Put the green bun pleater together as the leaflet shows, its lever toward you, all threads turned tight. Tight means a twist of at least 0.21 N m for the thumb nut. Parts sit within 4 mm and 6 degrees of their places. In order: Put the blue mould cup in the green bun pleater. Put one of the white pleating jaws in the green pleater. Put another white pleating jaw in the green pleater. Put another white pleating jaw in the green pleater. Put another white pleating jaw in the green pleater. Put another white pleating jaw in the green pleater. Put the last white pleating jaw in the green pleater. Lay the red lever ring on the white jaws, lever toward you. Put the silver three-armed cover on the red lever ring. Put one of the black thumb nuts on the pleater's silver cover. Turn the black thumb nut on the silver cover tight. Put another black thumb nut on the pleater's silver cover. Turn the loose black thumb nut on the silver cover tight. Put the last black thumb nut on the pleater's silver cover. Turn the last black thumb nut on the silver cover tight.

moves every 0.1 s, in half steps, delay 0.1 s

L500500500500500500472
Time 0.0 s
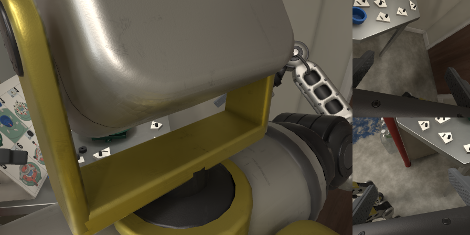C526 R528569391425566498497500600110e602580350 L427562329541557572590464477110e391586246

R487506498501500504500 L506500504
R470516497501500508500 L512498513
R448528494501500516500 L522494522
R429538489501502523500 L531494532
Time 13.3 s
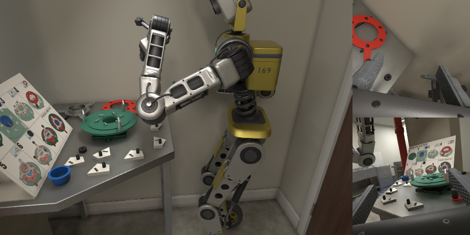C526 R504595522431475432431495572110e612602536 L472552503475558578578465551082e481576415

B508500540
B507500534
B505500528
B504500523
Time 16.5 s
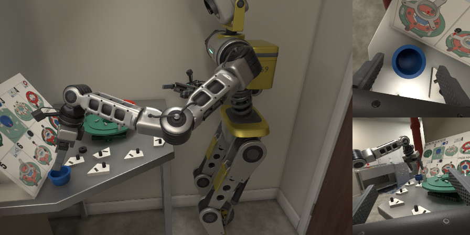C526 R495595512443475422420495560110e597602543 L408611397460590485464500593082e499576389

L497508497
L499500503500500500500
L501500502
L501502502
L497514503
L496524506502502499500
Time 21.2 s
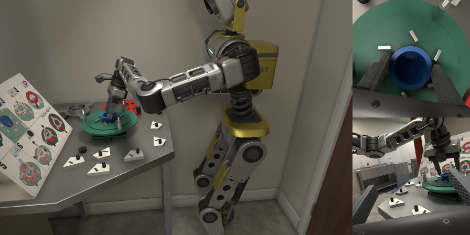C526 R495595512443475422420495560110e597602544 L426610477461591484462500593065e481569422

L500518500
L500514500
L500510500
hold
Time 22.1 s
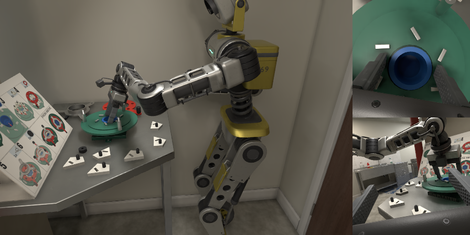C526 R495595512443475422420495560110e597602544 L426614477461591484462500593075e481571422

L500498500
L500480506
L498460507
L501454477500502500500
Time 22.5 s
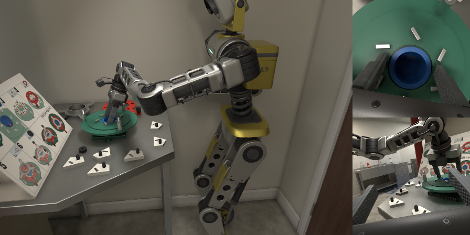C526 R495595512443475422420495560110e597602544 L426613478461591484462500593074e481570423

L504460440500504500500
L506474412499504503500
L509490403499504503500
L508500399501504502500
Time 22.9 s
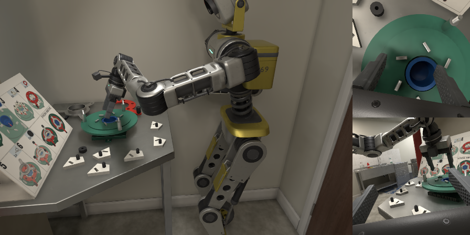C526 R495595512443475422420495560110e597602544 L427604467460590485465500593074e483566412

L508506399500506500500
L508514401498506501500
L509522403499504503500
L507534410499504503500
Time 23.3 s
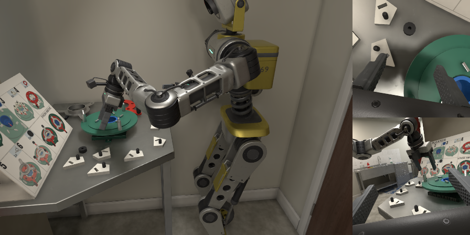C526 R495595512443475422420495560110e597602544 L429606444458590486468500595074e492567393

L504542421498504501500
L503548451
L503544478500502500500
L500526494
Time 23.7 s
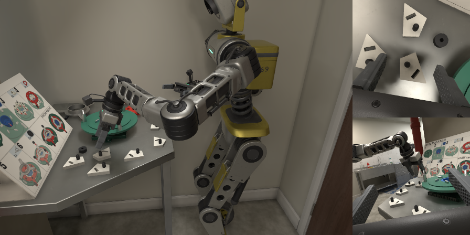C526 R495595512443475422420495560110e597602544 L430614428457589487471500596074e502569382

L499508498
hold
hold
L499514503500500500460
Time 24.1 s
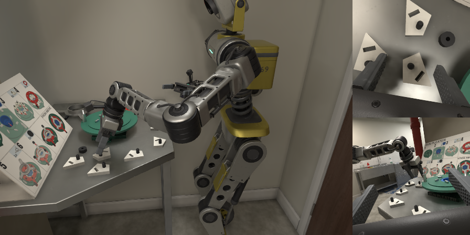C526 R495595512443475422420495560110e597602544 L430618427457589487472500596074e503570382

L497526503500502500460
L497528503500502500468
L499522503
L501520502
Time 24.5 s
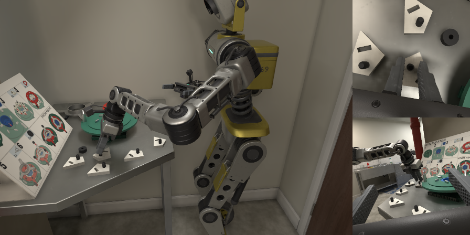C526 R495595512443475422420495560110e597602544 L429622428457589487472500596021e503572382

L500518500
L500510500
L500504500
L500500500
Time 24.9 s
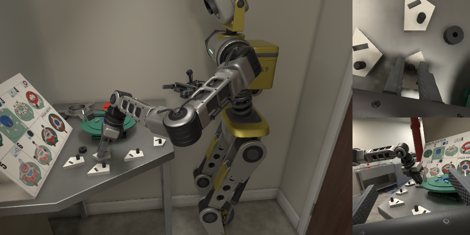C526 R495595512443475422420495560110e597602544 L429626428457589487472500596021e503573383

hold
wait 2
L500500500500500500479
hold
hold
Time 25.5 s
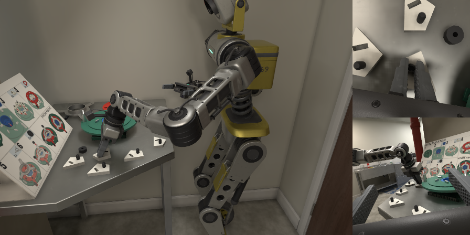C526 R495595512443475422420495560110e597602544 L429626428457589487472500596011e503573383

hold
L500488500
L500466500
L498442501
L499426503500504500500
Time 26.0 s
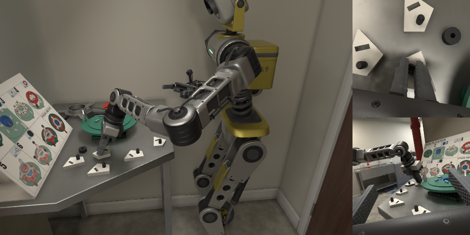C526 R495595512443475422420495560110e597602544 L429622428456589487472500596010e503572382

L495430516500514500500
L490450535500526500500
L485468551500532500500
L483476558500534500500
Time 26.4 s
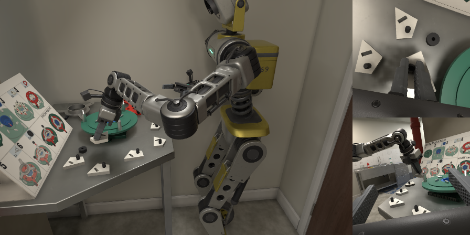C526 R495595512443475422420495560110e597602544 L428608432455589492483500599010e501567382

L483480560500534500500
L483484560500536500500
L483490560500536500500
L482492560501534502500
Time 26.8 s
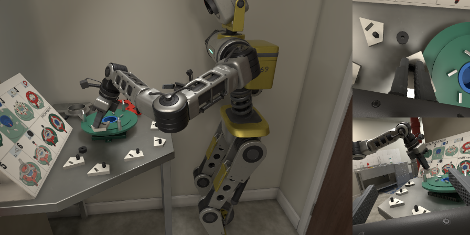C526 R495595512443475422420495560110e597602544 L425604445455589504509500600010e495565388

L483496560501534502500
L485502559500534500500
L487512546500528500500
L493522525500520500500
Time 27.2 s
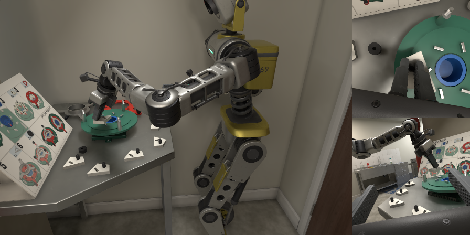C526 R495595512443475422420495560110e597602543 L421603458457589515535501594010e490565395

L497520511500512500500
L499510504
hold
hold
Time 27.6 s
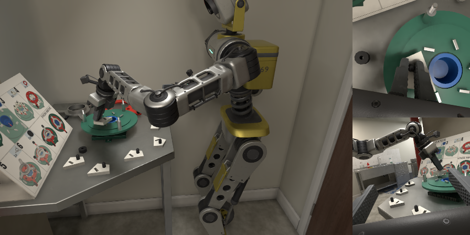C526 R495595512443475422420495560110e597602543 L420607462459589520544501590010e489567397

hold
L500502500
L498506501502498499500
L498510501
L498512501
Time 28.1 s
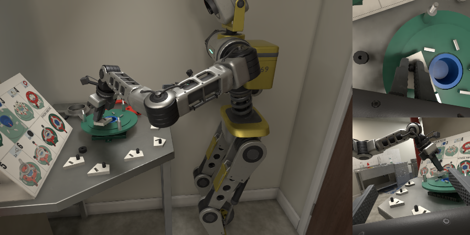C526 R495595512443475422420495560110e597602544 L420608462459589520544500590010e489567397

L500512500
L500512500
L500510500
L500508500
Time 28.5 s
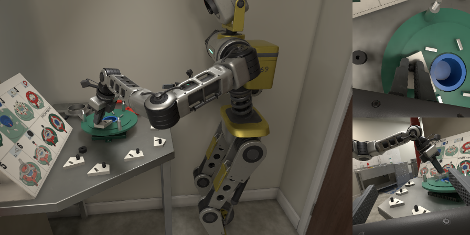C526 R495595512443475422420495560110e597602544 L420610462459589520544500590010e490568397

hold
L500502500
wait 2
L500502500500500500511
hold
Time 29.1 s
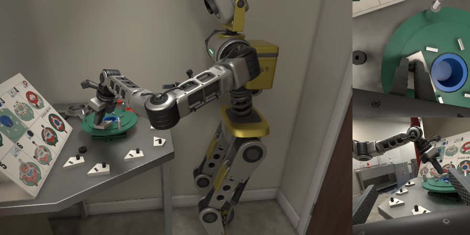C526 R495595512443475422420495560110e597602544 L420611462459589520544500590010e490569397

hold
hold
L503488497
L506466492e500478487
L503458478501508502500
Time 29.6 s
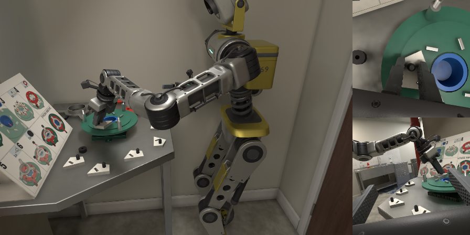C526 R495595512443475422420495560110e597602544 L420610462459589520544500590021e490569397

L495468458501522502500
L487484441500532500500
L483500432501536502500
L482512430501536502500
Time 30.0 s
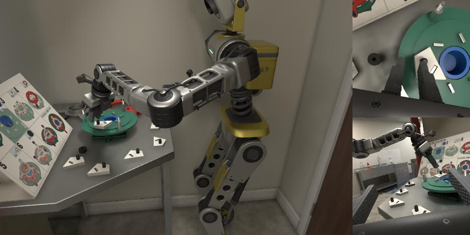C526 R495595512443475422420495560110e597602544 L419604453462589526556500583021e493564390

L482518430501536502500
L484522431501538502500
L485526433500538500500
L486528435500536500500
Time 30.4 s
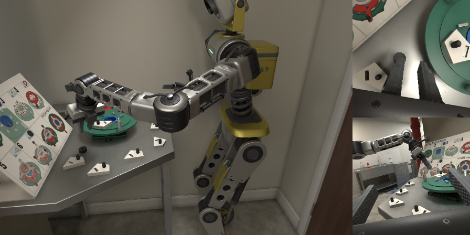C526 R495595512443475422420495560110e597602544 L415607438469588536577500564021e497565386

L487532439501536502500
L491534451501532502500
L495536470500524500500
L498528486500514500500
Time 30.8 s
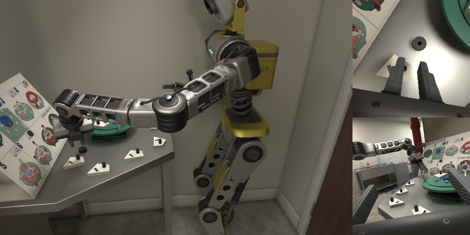C526 R495595512443475422420495560110e597602544 L413614425480588544591500542021e495566389

hold
hold
L500500500
hold
